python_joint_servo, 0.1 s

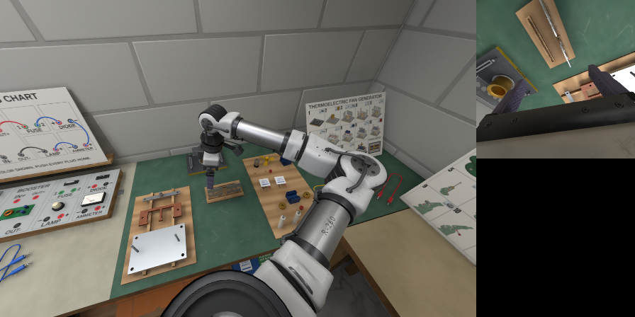R joints 59 94 -83 115 -80 87 -26, 686 19 117, 2 13 -99, -99 12 -1, 110. Torso joints 661. Base. Camera 251 -13 591, 72 -11 -69, -15 -99 0
arm.servo_j([1.033, 1.645, -1.450, 2.011, -1.400, 1.527, -0.462])
arm.gripper.move(0.110)
torso.move(0.661)
base.move(0.000, 0.000, 0.000)

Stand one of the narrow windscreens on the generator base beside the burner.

arm.servo_j([1.029, 1.668, -1.487, 2.073, -1.431, 1.565, -0.566])
